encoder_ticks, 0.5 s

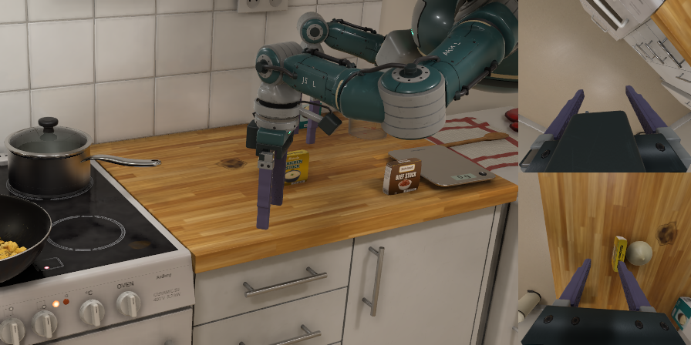R joints 29 28 -23 88 36 -105 155, 359 -242 1033, 1 0 -100, 71 -70 1, 51. L joints 45 68 -52 109 74 -91 36, 302 305 1104, 0 0 -100, 0 -100 0, 80. Torso joints 779. Camera 58 1475 1657, 20 -90 -38, -97 -25 6
2382,2367,1786,3051,2457,852,3808,51,2562,2823,1462,3291,2893,1011,2452,80,779

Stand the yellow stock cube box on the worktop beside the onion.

2368,2362,1790,3110,2461,810,3844,80,2562,2823,1462,3291,2893,1011,2453,80,779
